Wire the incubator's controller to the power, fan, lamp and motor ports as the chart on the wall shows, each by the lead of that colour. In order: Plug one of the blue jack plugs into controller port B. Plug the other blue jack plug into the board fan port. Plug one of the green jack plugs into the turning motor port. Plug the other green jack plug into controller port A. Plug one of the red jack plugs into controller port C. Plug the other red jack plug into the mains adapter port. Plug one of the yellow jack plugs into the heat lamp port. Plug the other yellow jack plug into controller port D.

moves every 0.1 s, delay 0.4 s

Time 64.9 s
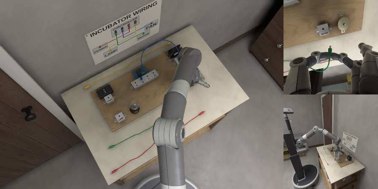C569 R561829388510599489596494529004t500483658i530594676m500510661r470608671e526732305

R493497507491485494500t500515490m500475482
R493496506491485494500
R494498507492484493500
R494498507492484493500
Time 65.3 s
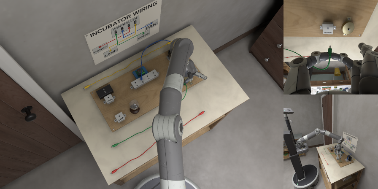C569 R558827392519596478585495552004t500483658i530594676m500510661r470608671e526742312

R493498506492485492500
R494499505493485492500t500514491m500478484
R494500505494484491500t500515490m500475482
R494500505494484491500t500513492i500498500m500480486r500499500
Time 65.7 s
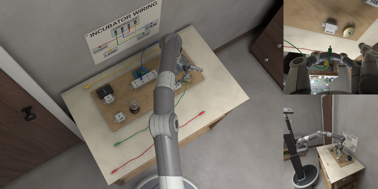C569 R556825395533590472570496571004t500483658i530594676m500510661r470608671e523752316

R493502505494484491500t500509494i500497501m500484490r500499501
R495503504495485490500i500498501m500485491r500497501
R495503503496485490500t500508495i500501500m500487492r500496502
R495504503497484490500
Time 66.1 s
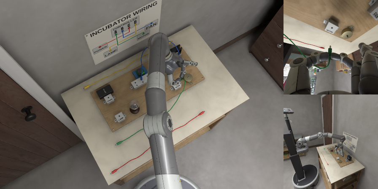C569 R554825397551582473551497586004t500483658i530594676m500510661r470608671e517759318

R495506503498484490500r500495502
R495508502498485491500t500510494i500501499m500484490
R497510501499487492500t500511493m500482488r500496502
R498513501500489493500t500513492m500480486r500495502
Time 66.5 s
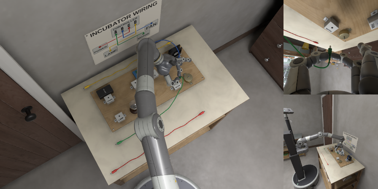C569 R551826400567572481529499596004t500483658i530592677m500510661r470604672e508760316

R498515500500492495500t500514491i500501500m500478484
R499514500500495497500t500515490m500475482
R500508500t500513492i500499501m500480486r500498501
Rt500509494i500496502m500485490r500496502
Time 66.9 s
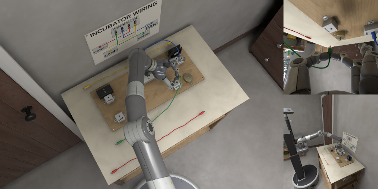C569 R550829401579561495507499600004t500483658i530593676m500510661r470599674e499756311

R500500500500500500500t500507496i500497501m500488493r500497501
Ri500499500r500499500
Ri500502499r500501499
hold
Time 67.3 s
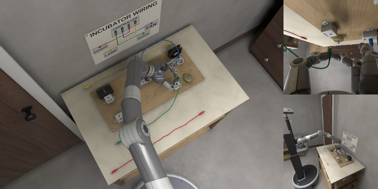C569 R550834401582557501499499600004t500483658i530594676m500510661r470594676e495757309

hold
R499505500499500500500
R499511500
R500513500499500500500r500501500
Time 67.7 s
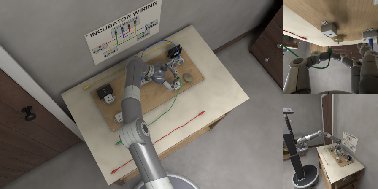C569 R550834401582557501499500600004t500483658i530592677m500510661r470592677e495757309

R500511500499500500500
R500510500498500500500
R500510500
R500508500
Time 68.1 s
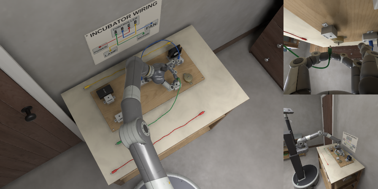C569 R549837401582557501499500600004t500483658i530593677m500510661r470593677e495759310

R500506500
R500505500
R500504500
R500503500
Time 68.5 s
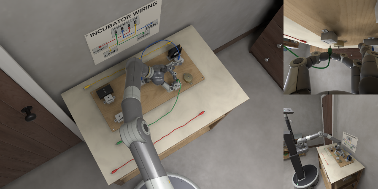C569 R549841401582557499499503600004t500483658i530593677m500510661r470594676e495762311

R500502500
R500502500
R499503500
R499504500t500508495i500501499m500487492r500501500
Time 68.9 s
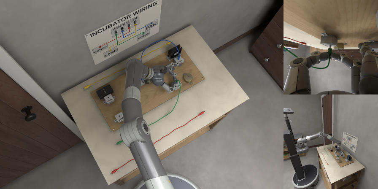C569 R549844401582557499499503600004t500483658i530593677m500510661r470594676e495764312

R500504500t500510494m500485491
R500505500t500511493m500482489
R500506499t500513492i500501500m500480487
R500506499t500514491m500478485
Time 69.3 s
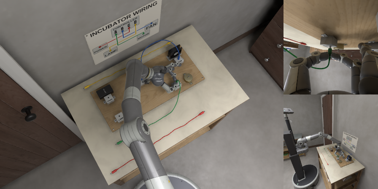C569 R549845401582557500499502600004t500483658i530593677m500510661r470594676e495764312

R500506499t500516490m500476483
R500507500
R500508500
R500509499
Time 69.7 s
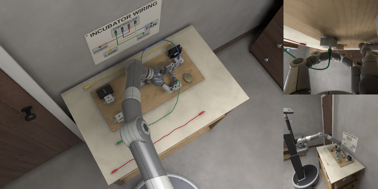C569 R549845401582557500499502600004t500483658i530595676m500510661r470595676e495765312

R499508499
R499507499
hold
hold
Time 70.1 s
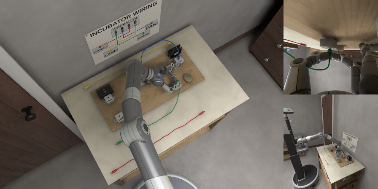C569 R549846402582557500499502600004t500483658i530595676m500510661r470595676e495766312

hold
hold
hold
hold
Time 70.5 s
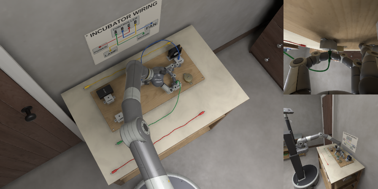C569 R549847401582557500499502600004t500483658i530595676m500510660r470595676e495766312

hold
hold
R500502500t500512493m500483490
R500501499t500504498m500495497
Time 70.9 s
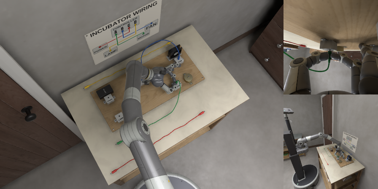C569 R549848401582557500499502600004t500483658i530595676m500510660r470595676e495766312

R500500499t500499500m500501500
Rt500497500m500502500
R502499499t500496500m500504500
R504498499t500495500i500502499m500506500r500502499
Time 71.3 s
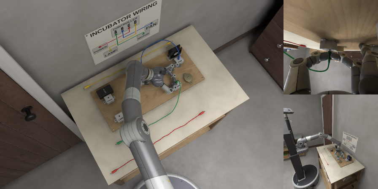C569 R549848401582557500499502600004t500483659i530595676m500510660r470595676e495766312

R505497498t500496500i500516491m500509500r500515492
R505497498t500498499i500517490r500522487
Ri500516490r500522486
Ri500513491r500514490
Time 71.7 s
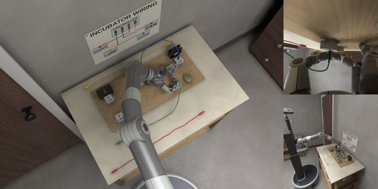C569 R550847401582557500499502600008t500481659i530595676m500511660r470595676e495766312

Ri500510492r500508493
Ri500509493r500505496
Rt500505500i500506495m500495499r500503497
Ri500504497
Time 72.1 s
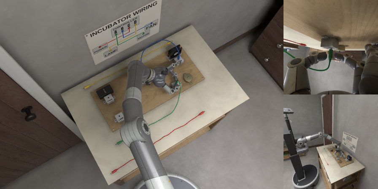C569 R551846400582557500499502600019t500477658i530611667m500520660r470615665e495764312

Rm500495500
Rt500504500m500495500
Rm500495500
Rt500499500m500499500
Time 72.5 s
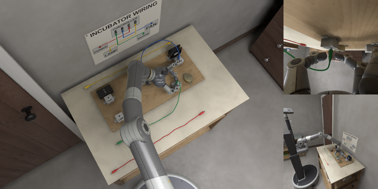C569 R551846401582557500499503600018t500478658i530623658m500519660r470621660e495764312

Rt500504497i500497503m500492495r500502498
Rt500510494i500493506m500483489r500498501
Rt500514491i500493506m500477484r500495504
Ri500492506m500478486r500493505
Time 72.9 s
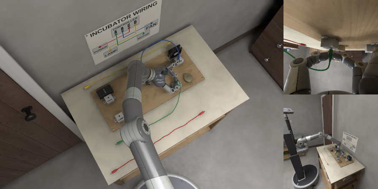C569 R551846401582557500499503600008t500483658i530625657m500514660r470621660e495764312

R500501499t500513493i500492506m500476485r500495504
R500502499i500492506r500497502
R500503499i500492505
R500504499i500492505r500500499
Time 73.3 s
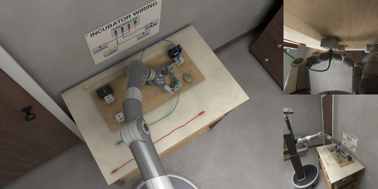C569 R551846401582557500499502600005t500484656i530619662m500513659r470615665e496764312

R500505499i500492505r500501499
R500506499i500492505
R500507499
R500508499
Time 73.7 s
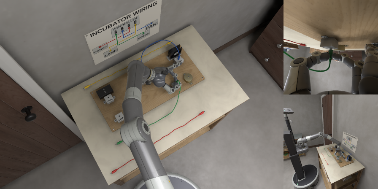C569 R551846401582557500499502600005t500485656i530610668m500513660r470607671e496764312

R500508499
R500509499
hold
R501508500
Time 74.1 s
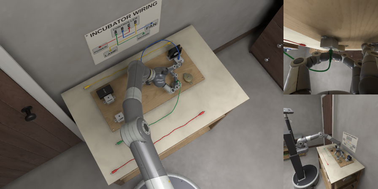C569 R552847401582557500499502600005t500485656i530601674m500513659r470603673e496765312

R502506500
R502506499
R502506497
R502506498
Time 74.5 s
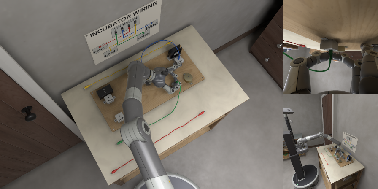C569 R551848401582557500499502600005t500485656i530600675m500513659r470603673e496765312

R502506499
hold
hold
R501503500t500506497m500487493r500503499
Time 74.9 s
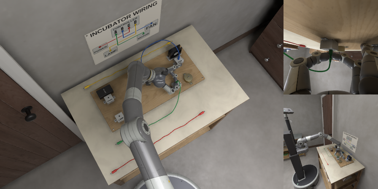C569 R551848401582557500498502600005t500485656i530600675m500513659r470603673e495765312

R500501500500500500500t500499500m500499500r500501500
R500500500t500498500m500501500
R500499499t500497500m500503500
R495491499t500497500m500503500
